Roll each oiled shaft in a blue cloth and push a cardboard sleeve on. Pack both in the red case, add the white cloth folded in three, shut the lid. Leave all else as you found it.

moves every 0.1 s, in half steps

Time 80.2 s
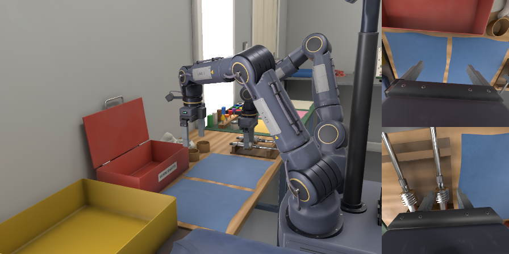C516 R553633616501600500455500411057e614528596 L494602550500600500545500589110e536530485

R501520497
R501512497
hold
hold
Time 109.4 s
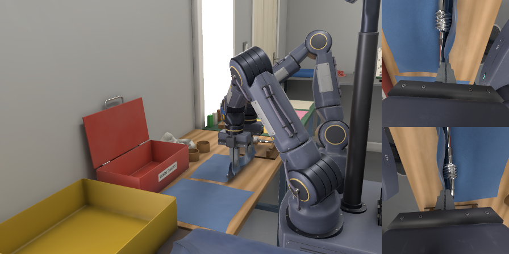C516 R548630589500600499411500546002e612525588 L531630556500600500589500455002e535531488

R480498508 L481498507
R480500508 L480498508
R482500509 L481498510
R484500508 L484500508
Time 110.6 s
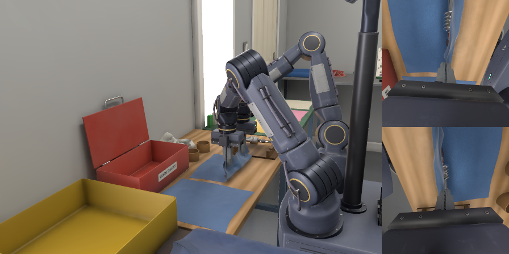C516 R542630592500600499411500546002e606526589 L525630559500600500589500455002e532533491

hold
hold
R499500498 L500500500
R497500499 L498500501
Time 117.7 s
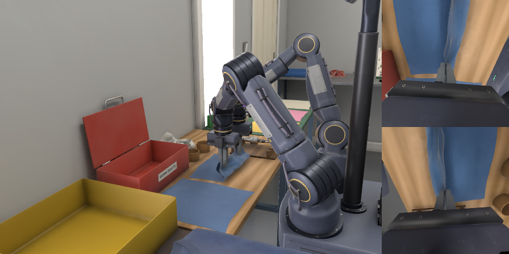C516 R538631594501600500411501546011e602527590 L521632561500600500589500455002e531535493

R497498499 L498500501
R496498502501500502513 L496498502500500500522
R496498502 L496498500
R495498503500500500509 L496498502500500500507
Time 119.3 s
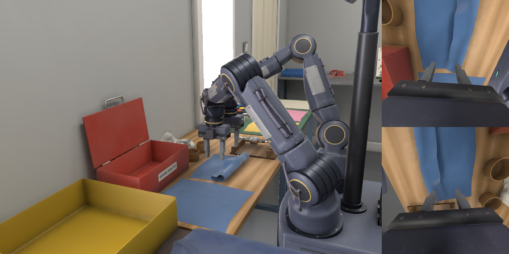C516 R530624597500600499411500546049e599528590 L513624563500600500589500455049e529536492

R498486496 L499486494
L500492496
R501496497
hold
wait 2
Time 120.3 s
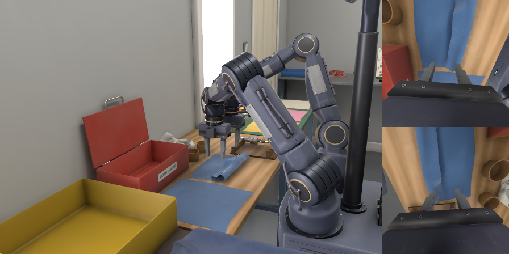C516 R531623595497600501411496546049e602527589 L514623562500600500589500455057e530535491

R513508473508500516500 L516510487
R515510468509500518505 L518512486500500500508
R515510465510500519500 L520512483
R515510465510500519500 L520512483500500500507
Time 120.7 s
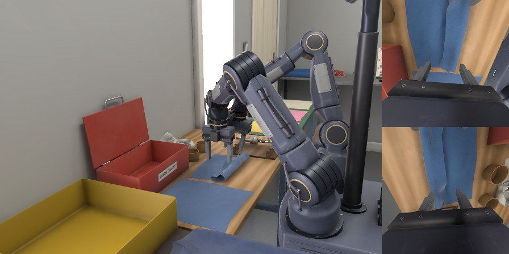C516 R534625589484598508412483545054e608525587 L518626559500600500589500455072e531534489

R516510467510500519500 L520512483
R514510470509500518500 L520512483500500500505
R512512471508500516500 L518514486
R509512475507500514500 L512516489
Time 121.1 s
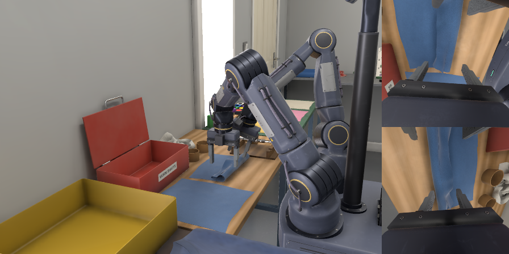C516 R536628582472595514416468544054e613523584 L521628556500600500589500455084e532533488

R505514484506500511500 L508520494
R503516492 L506522495
R498520496501500502500 L503524496
R496520500 L501524497
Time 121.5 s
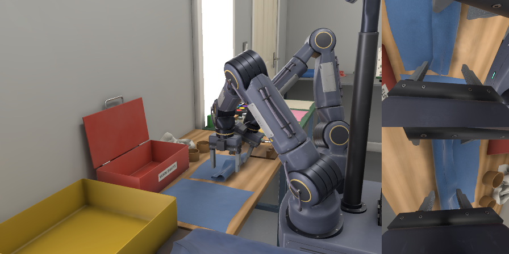C516 R537632580467593516417463543054e611523583 L522633555500600500589500455084e531534489

R496518502 L502524499
R496516502 L502522499
R496514502 L502518499
R496514502 L502514499
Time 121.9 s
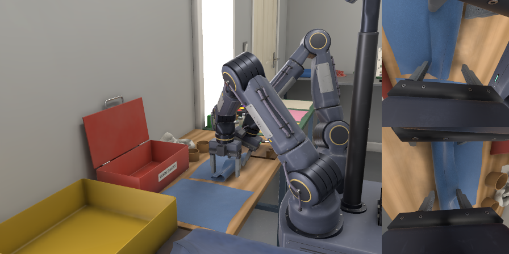C516 R536635581467593517417463543054e607524583 L523638555500600500589500455084e530535491

R498512501 L501512497
R498508501 L499508498
R499504498 L500506500
R499502498 L502504499
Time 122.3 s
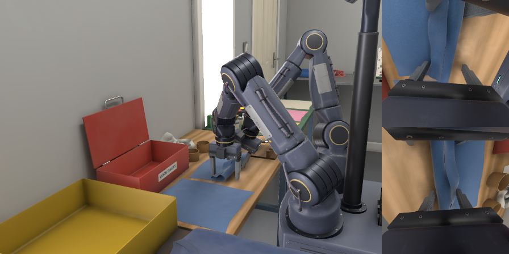C516 R535638581467593517417463543054e605524582 L522640555500600500589500455084e529536492

hold
hold
hold
R502500499500500500497 L502498499500500500497
hold
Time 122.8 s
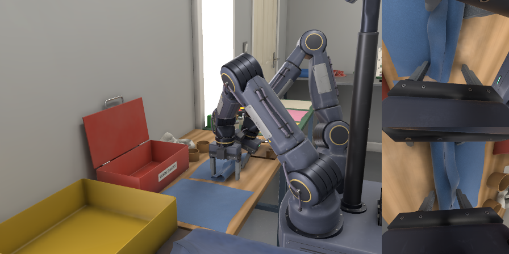C516 R535638581467593516417463543054e604524582 L523641555500600500589500455083e529536492

L502498499500500500490
R502498499500500500496
hold
hold
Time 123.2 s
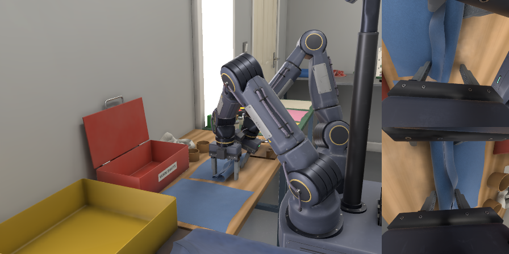C516 R535638581467593516417463543047e604524582 L523641555500600500589500455074e529536492

R502498499501500502495 L504500498501500502490
hold
L503498496500500500500
R501500497 L501498497
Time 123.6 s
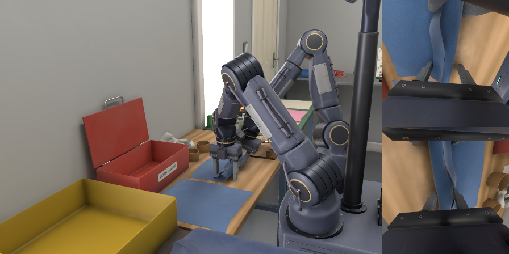C516 R535638581466593517418462543042e605524582 L523641555500600500589500455064e530536492

R501500497500500500493 L502498499500500500489
hold
hold
hold
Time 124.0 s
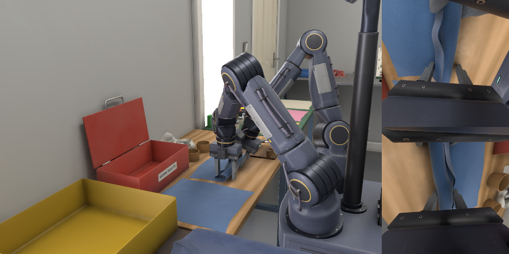C516 R535638581466593517418462543039e604524582 L523641555500600500589500455053e530536492

R502498499500500500490 L503500496500500500489
R502500499500500500490
L504498498500500500491
L504498498
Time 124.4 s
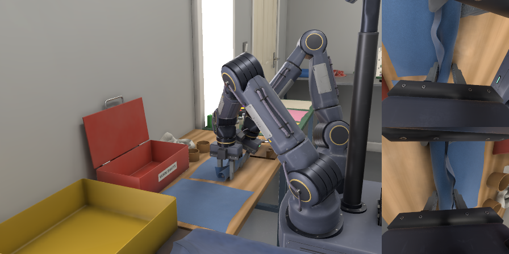C516 R535638581466593517418462543038e604524582 L523641555500600500589500455033e530536492

hold
hold
L502498499500500500495
hold
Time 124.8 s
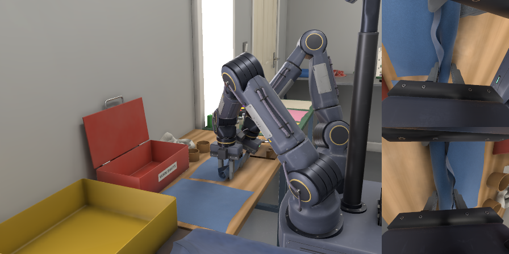C516 R535638581466593517418462543038e604524582 L524641555500600500589500455028e530535492

hold
hold
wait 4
R502500499498500496500
R502500499496500493500
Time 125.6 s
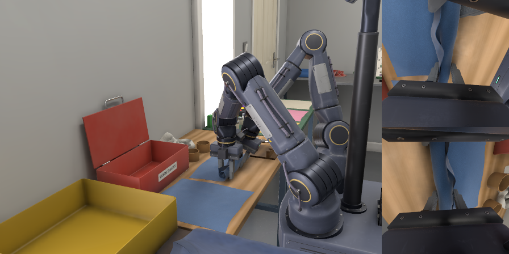C516 R535638581468593516417464543038e604524582 L524641555500600500589500455028e530535492

R500500500494500488500 L499498498
R498500501492500484500 L497498499
R498498501490500481500 L496498502
R498498501488500477500 L498498501
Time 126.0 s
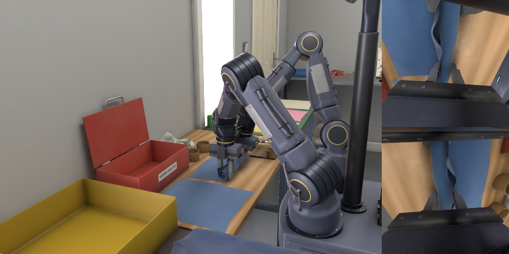C516 R535638582479597510413477545038e602526586 L523640555500600500589500455028e530536492

R498500501487500475500 L498496501
R497500499487500475500 L496496502
R499500498489500474500 L496496502
R499500498487500475500 L496498502
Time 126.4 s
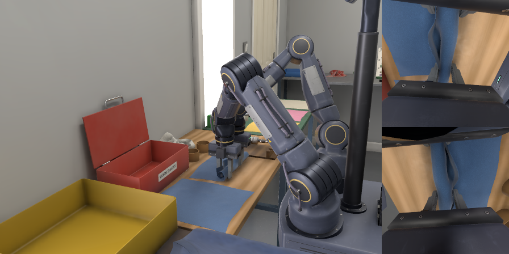C516 R534638582498600501411498546038e596529589 L522640556500600500589500455028e529536492

R500500500487500475500 L496496500
R500500500487500475500
R500498500487500475500 L498496501
R500498500488500477500 L496498502
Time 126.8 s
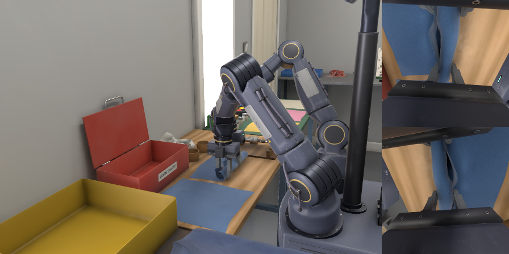C516 R533638582516598491412518545038e588533592 L521639556500600500589500455028e529536492

R498498501488500477500 L496498502
R498498501487500475500 L497498499
R498498501487500475500 L498496501
R498498501490500476500 L496496502
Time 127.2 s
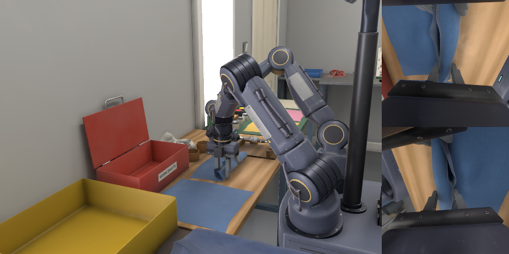C516 R533638582533593482417537542038e580539595 L520639557500600500589500455028e529536492

R498496501490500476500 L496496502
R498496501488500477500
R500498500488500477500 L498498501
R500498500490500481500 L498498501
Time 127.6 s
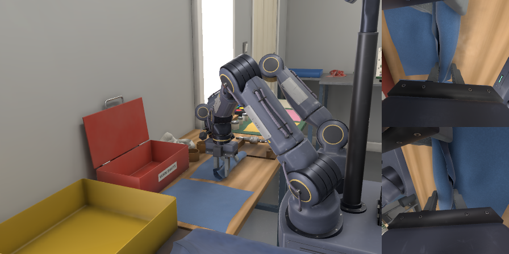C516 R532637583548584475425554538038e572546597 L519639557500600500589500455028e529536492

R499498498493500486500
R502498499495500491500 L499498498
hold
hold
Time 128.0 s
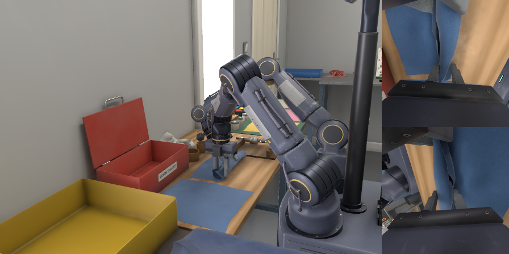C516 R532637583552581473428558537038e569549597 L519639557500600500589500455028e529537492

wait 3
R501500497499500498509
hold
R504500498500500500510
R504498498500500500505
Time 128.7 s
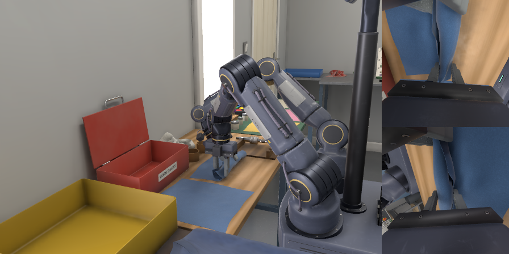C516 R532637583552581473428559537038e569549597 L519639557500600500589500455028e529537492

R504498498500500500509
R502502499
R503498496500500500507
R501496497
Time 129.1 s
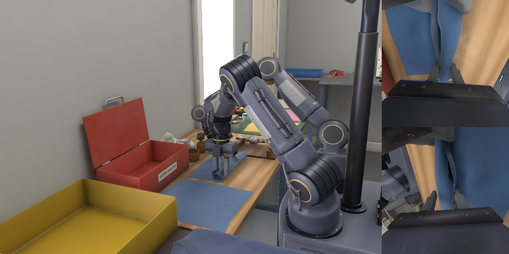C516 R532636583552581473428559537049e569548597 L519639557500600500589500455028e529537493

R498496501500500500504
R495492503
R491488505
R491484505 L502498499
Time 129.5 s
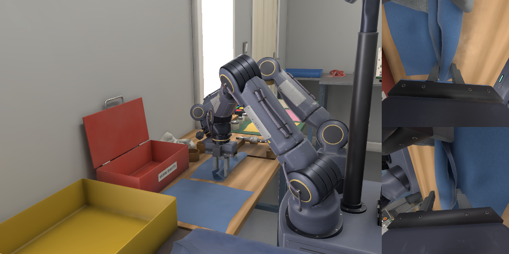C516 R531635583552581473428559537053e569549597 L519639557500600500589500455028e529537492

R491482505502500504505
R492482506504500507500
R493480508506500511503
R496480509507500514500
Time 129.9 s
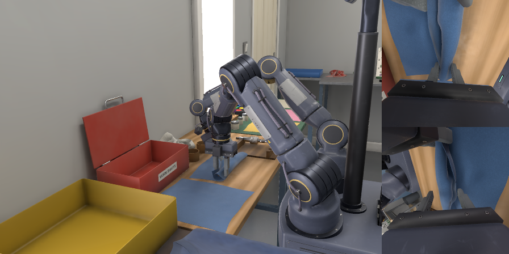C516 R529631585549584475426555538061e571547597 L519639557500600500589500455028e529537493

R497480511508500516504
R500480513509500518500
R504484516510500519505
R507490519511500521500
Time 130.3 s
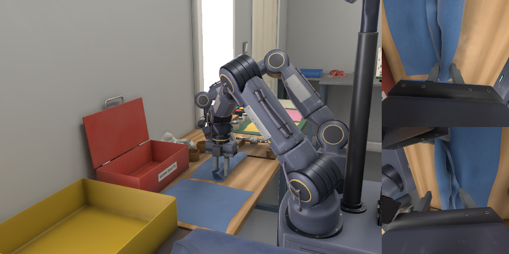C516 R529628588538590480419543541070e577541596 L519639557500600500589500455028e529537493

R511496521511500521505
R514498522511500521500
R517500523511500521505
R516500521511500521500
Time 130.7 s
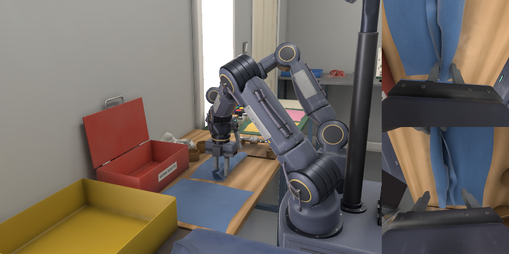C516 R531628593523597487414526544080e588535596 L519639557500600500589500455028e529537493

R516500521511500521505
R517498523511500521500
R516498521512500519504
R512498519509500518500
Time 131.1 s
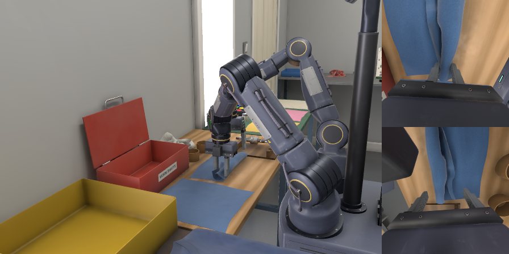C516 R534628597510599494412511545089e598531595 L519639557500600500589500455028e528537493

R510498515507500514500
R507498510506500511500
R505498504
hold
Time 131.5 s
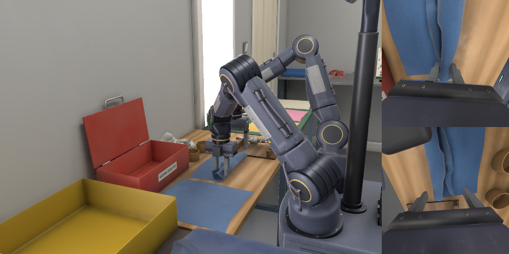C516 R536628600500600499411501546089e603529594 L519639557500600500589500455028e528537493

hold
hold
R502498495501500502496
R502498490501500502485 L502498499500500500506
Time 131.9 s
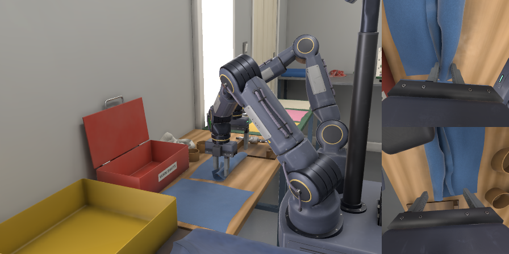C516 R536628600500600500411500546089e603529594 L519639557500600500589500455028e529537493

R500498482
R498498474500500500473 L501498497500500500510
R499496467 L499496498
R499496464500500500480 L499490498
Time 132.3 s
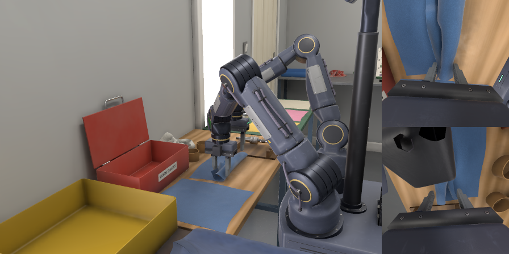C516 R535627594500600500411500546050e603528593 L519638557500600499589500455038e529537492

R498496462 L496482497
R498498462500500500486 L494474497
R499498464 L490468498
R500500470500500500493 L488466499
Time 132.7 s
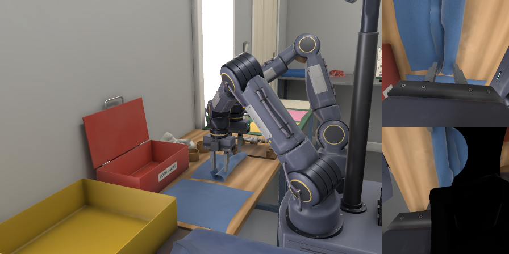C516 R535627588500600500411500546029e602528591 L517634557500600500589500455038e529535490

R500502475 L485470497
R499502476500500500495 L480470497
R500504478 L480472497
R501504481 L483478498
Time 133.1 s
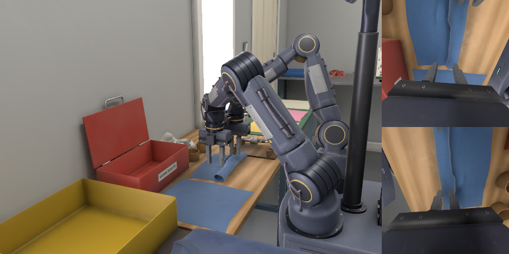C516 R535628583500600500411500546017e601528590 L513627557500600500589500455038e529535488

R502506486 L487484498
R500506491 L492490497
R500508496 L496494500
R501508497
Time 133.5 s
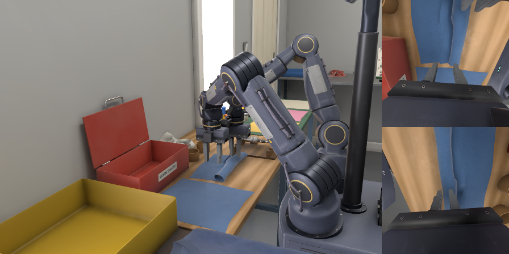C516 R535629581500600500411500546017e600528590 L511625557500600500589500455038e529534487

R502508499
R502506499
R502506499
R502506499
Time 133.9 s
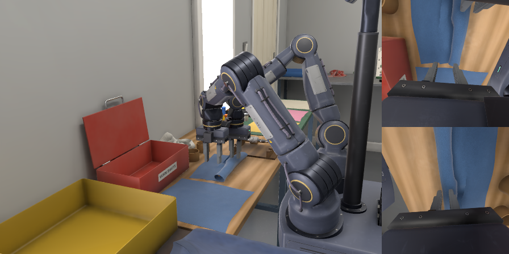C516 R535631581500600500411500546017e599528590 L511625557500600500589500455038e529535487

R502504499
R502502499
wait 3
R501500497
R501502497
R502502499
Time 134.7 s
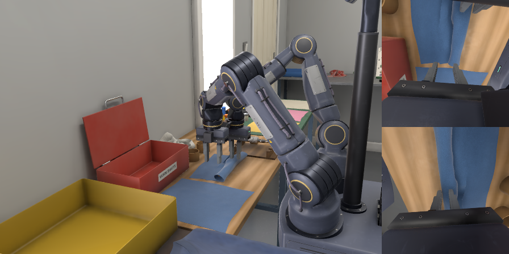C516 R535632581500600500411500546017e598528590 L511625557500600500589500455038e529535487

R502504499
hold
hold
R500504500
R498504501
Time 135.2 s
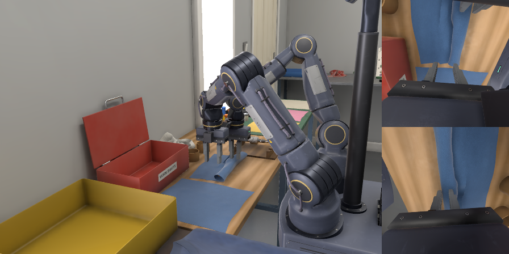C516 R535632581500600500411500546017e598528590 L511625557500600500589500455038e529535488

R493504504
R489504506
R486504507
R486504507
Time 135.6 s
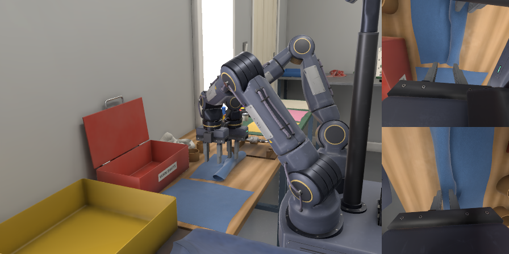C516 R532632583500600500411500546017e596529591 L511625557500600500589500455038e529535488

R488504506
R488504506500500500497
R488504506
R486504507
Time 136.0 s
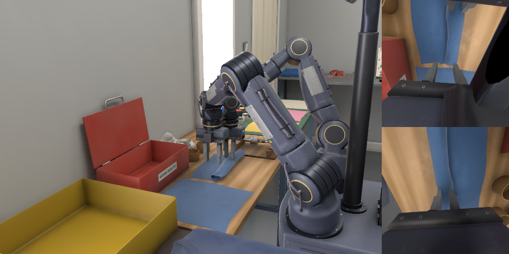C516 R529632584499600500411500546017e594530591 L511625557500600500589500455038e529535488

R484504508500500500508
R484504508
R484504508500500500500
R486506507
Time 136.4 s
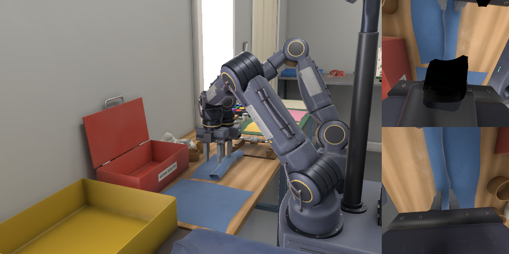C516 R526632586500600499411500546015e592531592 L511625557500600500589500455038e529535488

R486506507e482506496
R487506509
R487506509
R487508509
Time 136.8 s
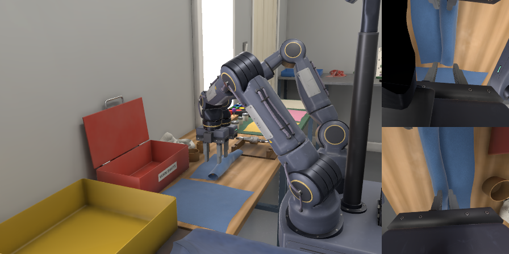C516 R522632588500600499411500546015e589532591 L511625557500600500589500455038e529535488

R486508507
R486510507
R488510506
R488510506
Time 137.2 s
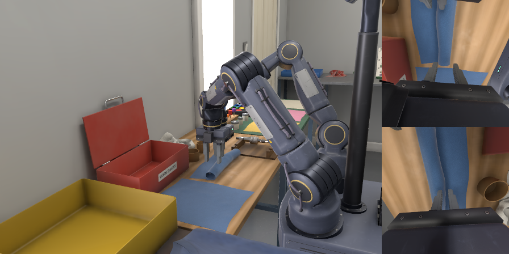C516 R519632589500600499411500546014e586534592 L511625557500600500589500455038e529535488

R489512506
R488514506
R489514506
R492514506
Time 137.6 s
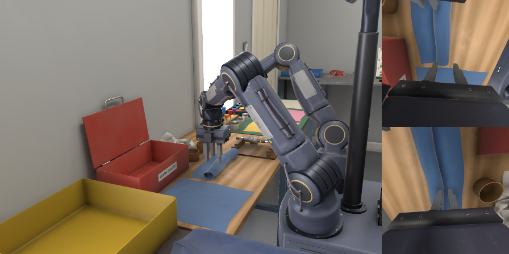C516 R516633591500600500411500546014e584535592 L511625557500600500589500455038e529535487

R496514505
R499512503
R502512499
hold
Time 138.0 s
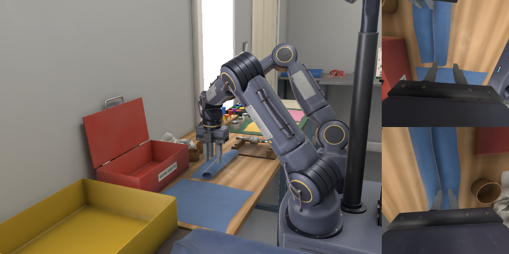C516 R515634592500600500411500546014e582536593 L511625557500600500589500455038e529535487

hold
hold
hold
R504500498500500500503
R504496498500500500506
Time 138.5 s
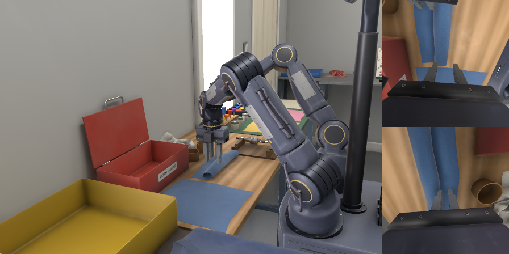C516 R515634592500600500411500545014e582536593 L511625557500600500589500455038e529535487

R504492498
R502488499500500500512
R502484499
R502482499500500500507
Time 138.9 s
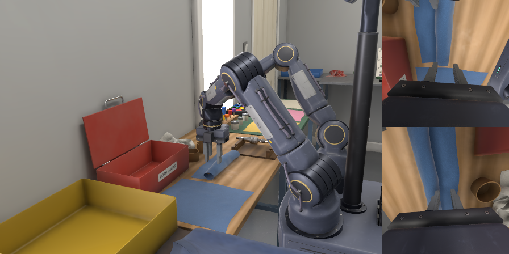C516 R515632592500600500411500545033e583535593 L511625557500600500589500455038e529535487

R504482498
R507486496500500500508
R512492494
R515496490500500500509
